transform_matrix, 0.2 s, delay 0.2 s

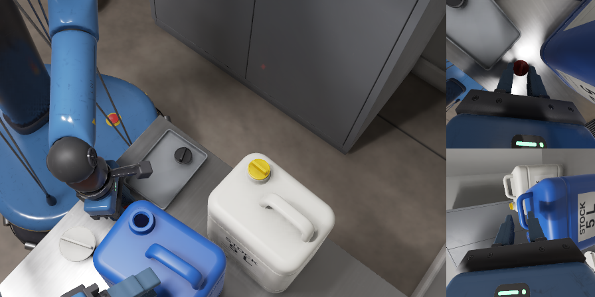R 689 -205 263, 19 93 -32, 6 -34 -94, 30. L 507 -113 38, 23 14 -96, 67 -74 5, 30. Camera 867 -272 1135, -26 32 -91, 73 68 3
right matrix: 0.980 0.059 0.189 0.689 -0.159 -0.340 0.927 -0.205 0.119 -0.939 -0.324 0.263; gripper: 0.030
left matrix: 0.711 0.666 0.228 0.507 0.651 -0.745 0.145 -0.113 0.266 0.045 -0.963 0.038; gripper: 0.030

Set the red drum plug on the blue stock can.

right matrix: 0.980 0.059 0.189 0.688 -0.158 -0.339 0.927 -0.205 0.119 -0.939 -0.323 0.263
left matrix: 0.720 0.667 0.193 0.508 0.645 -0.745 0.170 -0.113 0.257 0.002 -0.966 0.029
